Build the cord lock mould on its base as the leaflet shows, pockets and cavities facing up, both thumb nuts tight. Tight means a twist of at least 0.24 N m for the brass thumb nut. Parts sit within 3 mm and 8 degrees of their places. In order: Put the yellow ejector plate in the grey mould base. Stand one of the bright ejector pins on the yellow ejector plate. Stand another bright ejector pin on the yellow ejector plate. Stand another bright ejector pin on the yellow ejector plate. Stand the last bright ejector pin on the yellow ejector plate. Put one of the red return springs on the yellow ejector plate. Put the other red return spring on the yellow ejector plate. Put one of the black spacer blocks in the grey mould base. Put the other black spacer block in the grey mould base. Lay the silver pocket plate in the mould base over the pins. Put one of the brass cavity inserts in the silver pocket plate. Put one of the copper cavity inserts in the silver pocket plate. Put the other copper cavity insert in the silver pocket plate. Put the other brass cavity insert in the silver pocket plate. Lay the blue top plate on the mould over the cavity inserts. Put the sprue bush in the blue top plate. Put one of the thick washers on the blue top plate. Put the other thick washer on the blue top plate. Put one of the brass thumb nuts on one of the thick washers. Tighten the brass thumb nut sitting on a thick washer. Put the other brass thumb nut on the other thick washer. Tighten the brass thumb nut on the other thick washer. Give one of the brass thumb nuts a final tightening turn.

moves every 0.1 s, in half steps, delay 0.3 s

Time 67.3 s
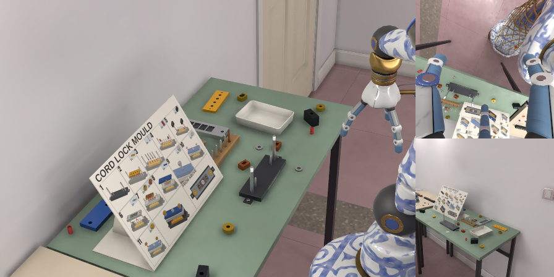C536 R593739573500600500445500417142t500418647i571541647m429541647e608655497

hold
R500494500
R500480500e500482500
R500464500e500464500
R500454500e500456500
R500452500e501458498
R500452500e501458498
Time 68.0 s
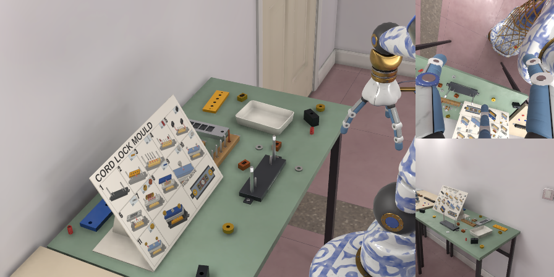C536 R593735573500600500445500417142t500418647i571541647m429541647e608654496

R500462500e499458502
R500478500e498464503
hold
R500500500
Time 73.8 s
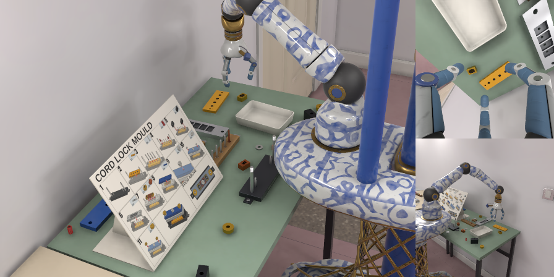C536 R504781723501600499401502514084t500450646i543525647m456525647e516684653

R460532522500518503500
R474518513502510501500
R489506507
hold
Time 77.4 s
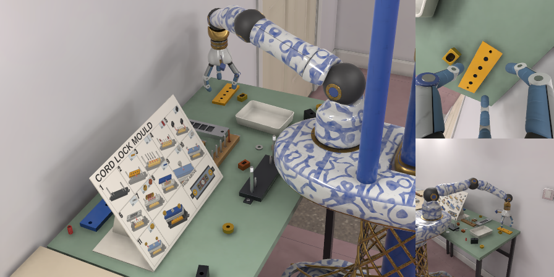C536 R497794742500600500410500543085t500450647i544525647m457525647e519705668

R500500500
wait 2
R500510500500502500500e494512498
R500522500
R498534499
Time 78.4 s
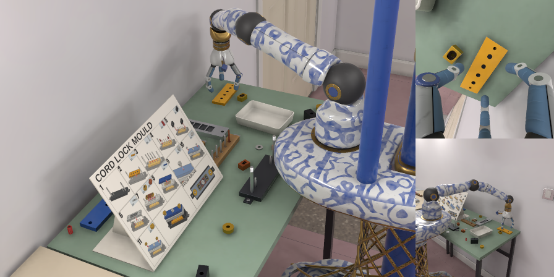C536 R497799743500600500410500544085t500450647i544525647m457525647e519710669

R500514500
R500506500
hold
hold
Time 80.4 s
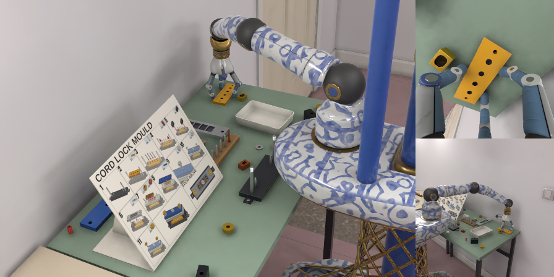C536 R497805743499600500410499544062t500457647i531519647m467520647e519713670

Rt500540484i476477482m519477485
Rt500539484
Ri476476481
Ri484476485m518476484
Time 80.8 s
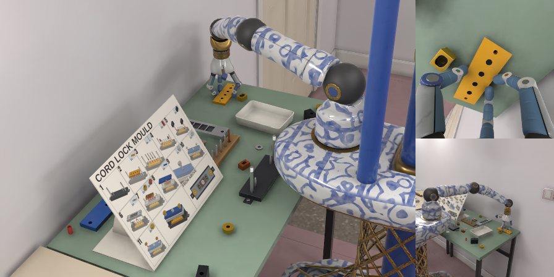C536 R497805743500600500410500544041t500458646i515517642m488517640e519714670

Ri489476488m517475485
R501496498i490475488
R500486497
R499464489i490474487m515474484
R499438476
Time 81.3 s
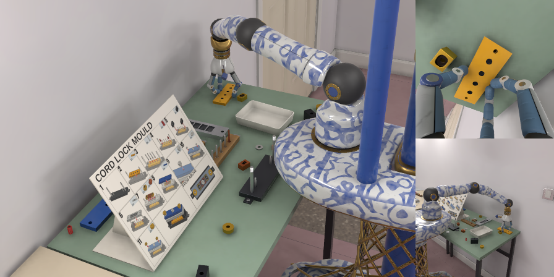C536 R497805743500600500410499544037t500458646i507517640m490517641e519713670

R495424448
R493422415e464404420
R490430390498502499500i491473487m513473484
R489440379
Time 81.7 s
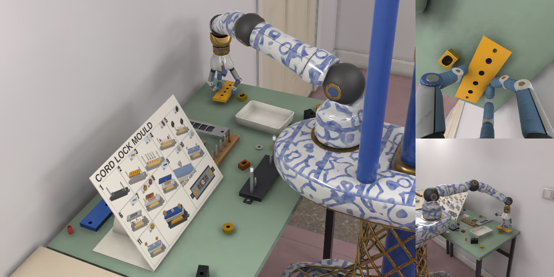C536 R497797740500600500410499544037t500458646i508517641m491517642e516702664

R491452389
R493462405i492473487m512473484
R494470427
R496480451i493472488m511472485
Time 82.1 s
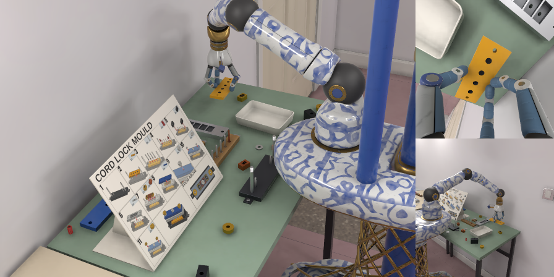C536 R495784717499600500411499545037t500458646i508516641m491517642e511682643

R497488475
R499494492
Ri495472488m509472485
hold
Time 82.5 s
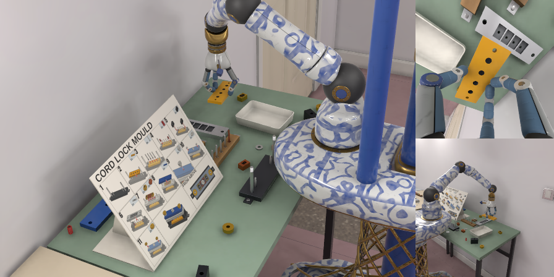C536 R493779703499600500411500545037t500458646i508516641m491517642e512675634

hold
Ri496471489m508471486 B498502500
B492506500
Rt500540483i497471489 B484512500
B475517500
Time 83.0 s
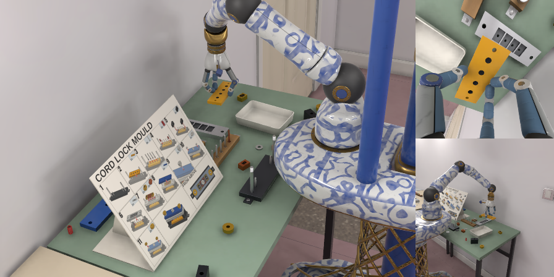C536 R493779702500600500411500545037t500458646i508516641m491517642e512675634

Ri498471490m506470486 B469522500
B464526500
B462528500
Ri499471490 B463527500
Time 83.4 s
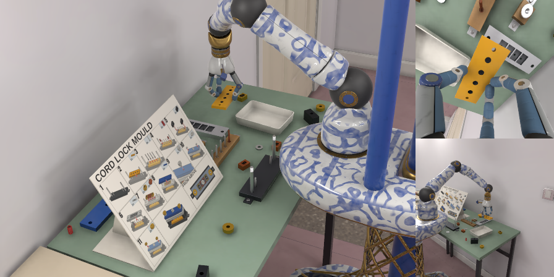C536 R498779694500600499411500545036t500457646i508516641m491516642e515675628

B464526500
B468523500
B474519500
B481514500
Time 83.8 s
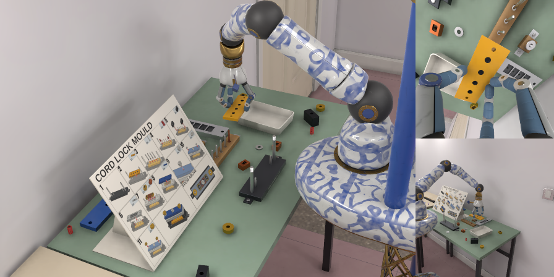C536 R508779674500600500411500545036t500457646i508515641m491516642e526675606

B490507500
hold
hold
hold
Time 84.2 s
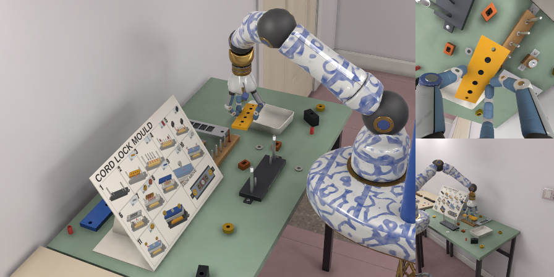C536 R512779664500600500411500545036t500457646i508515641m491516642e531675597

hold
R501490493
R500486484
R496490463
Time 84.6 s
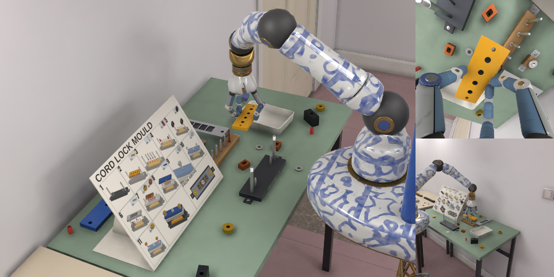C536 R512779664500600500411500545036t500457646i508515641m491516642e531675597

R493500441
R492514420
R490522403500502500500
R489526395e498486435
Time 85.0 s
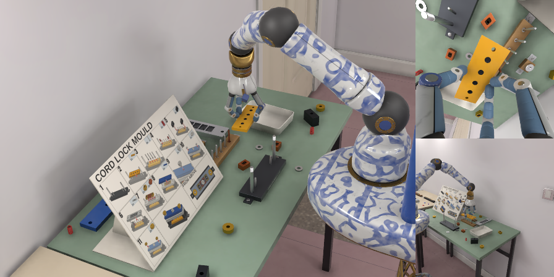C536 R512778659500600500411500545036t500457646i508515641m491516642e532672594

R489526397e497490436
R491522414498502499500
R493518431
R496512451i500472491m505470487
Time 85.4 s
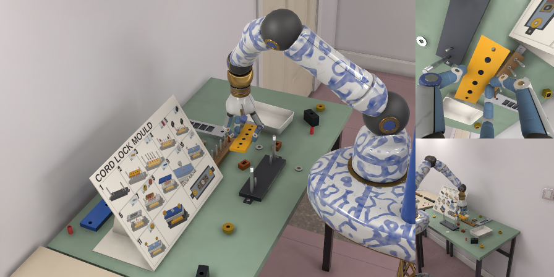C536 R509783638500600500411500546036t500457646i508515641m491516642e532668581

R498504470
R500500487
hold
hold
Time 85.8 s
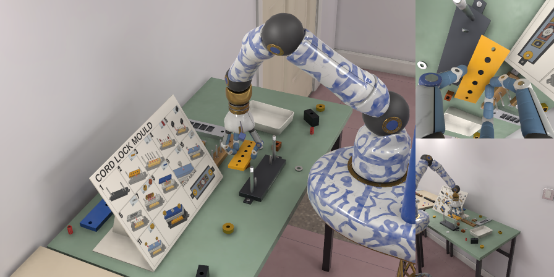C536 R508788625500600500411500546036t500457646i508515641m491516642e532667573

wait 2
R508496499
R518496494502502501500
R531498489503504502500
R542500485502504504500
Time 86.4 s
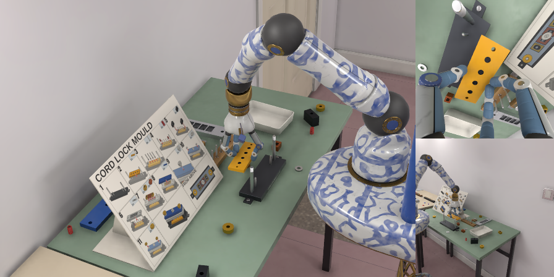C536 R508788624500600500411500546036t500457646i508515641m492516642e532667572

R547502486500504503500
R544504486500504503500
R536506487e513490506
R525508491500502500500e505496504
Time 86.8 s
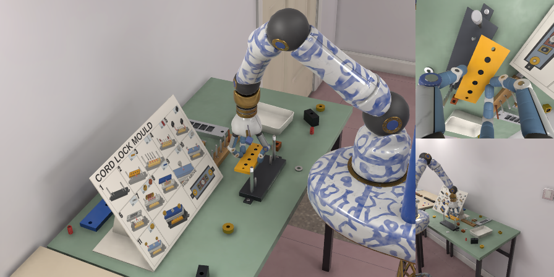C536 R514788622498600501412497548036t500457646i508515641m492516642e536663572

R511508496500502500500e499502504
R504508498e498504506
R503506500e496504505
Re496504502
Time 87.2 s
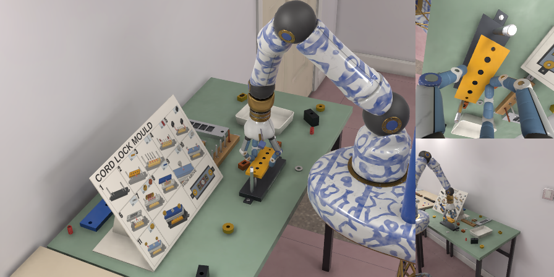C536 R522790619496600502414496550036t500456646i508515641m492515642e539660575

R500502500
R500506500
R500506500
R502502501
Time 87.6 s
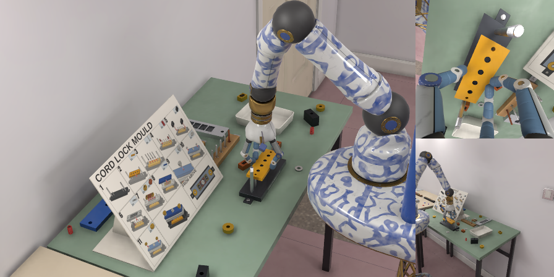C536 R522792619496600502414496551036t500456646i508515641m492515642e538661575

hold
hold
R500508500
R501520498
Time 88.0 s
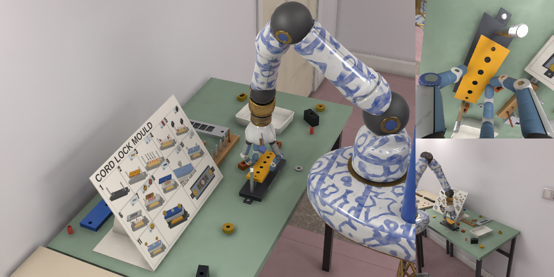C536 R522793619496600502414496551036t500456646i508515641m492515642e537662576

R500524500
R502522501
R500516500
R500510500
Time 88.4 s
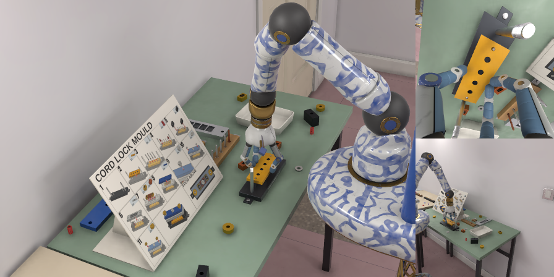C536 R522797619496600502414496551036t500456646i508515641m492515642e535664579

R500506500
R500504500
hold
hold
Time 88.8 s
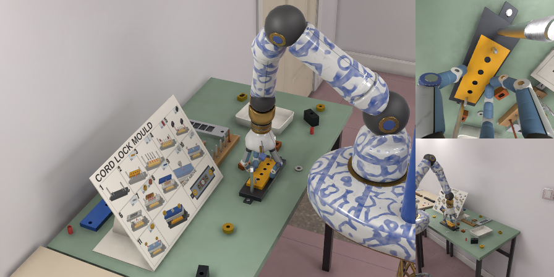C536 R522800619496600502414496551036t500456646i508515641m492515642e534666581

R501502498t500523494i499487496m505486494
Rt500499500i499500500m499500500
Ri501500500m499500500
R500502500t500498500i502500500m498500500
Rt500498500i503501500m497501500
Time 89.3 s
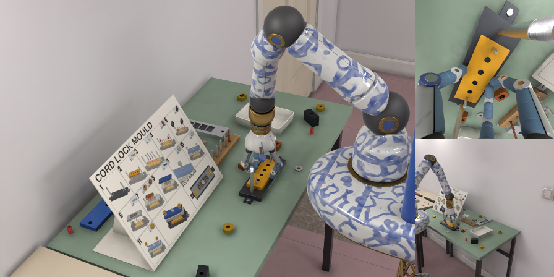C536 R522801619496600502414496551036t500456646i508515641m492516642e533666581

Rt500497500i504501500
Rt500491500i517506503m482506503
Rt500484500i528510505m467514504
Ri527509505m462516503
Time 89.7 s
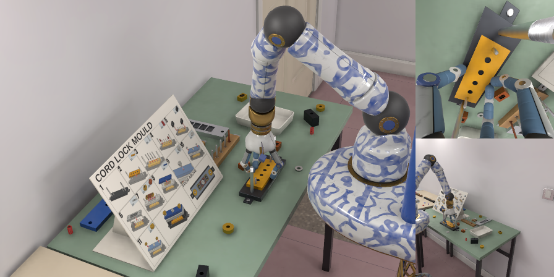C536 R522801619497600502414496551040t500454646i510516641m490517641e533666581

Ri519505502m478505502
Rt500501501i510502501m493498501
Rt500504501
Rt500506500i503500500
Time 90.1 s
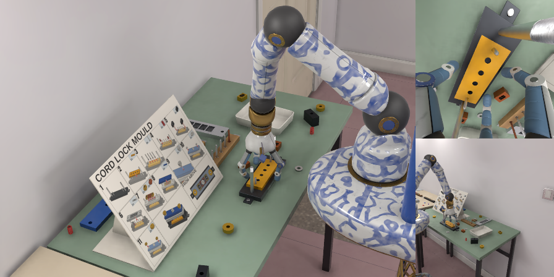C536 R522801619496600502414496551092t500438646i538525646m455530646e533666581

Rt500505500
Rt500505500m501499500
Rt500505500
Rt500505500
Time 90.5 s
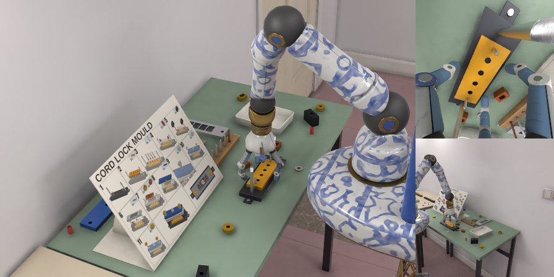C536 R522801619496600502414496551089t500443647i543525647m456526647e534666581

Rt500503500
Rt500502500
Rt500502500
hold
Rt500502500
Rt500502500
R500494500
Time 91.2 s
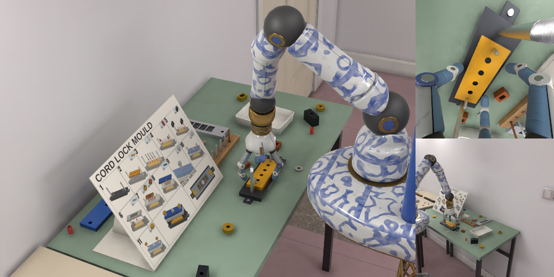C536 R522801619496600502414496551085t500449647i544525646m456525647e533666581

R500484500
R500476500
R500470500t500499500e513484480
R500472500e513486480
R501480498e510490485
R500488500e505494491
